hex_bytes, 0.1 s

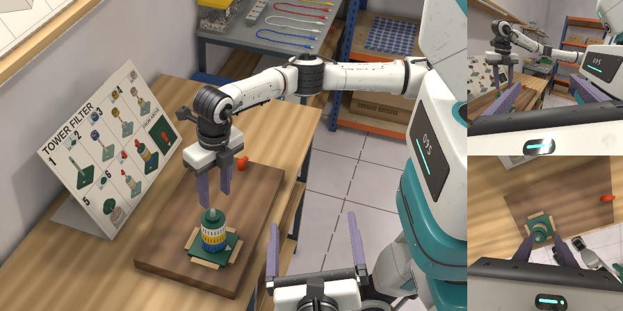R -37 860 776, -1 100 0, 74 0 67, 51. L 146 719 574, 8 7 99, 95 -31 -5, 128. Camera 1862, 0 69 73, 100 -1 0

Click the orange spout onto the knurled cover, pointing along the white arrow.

87A90A7FC7FA7FD630998800800800800800800000
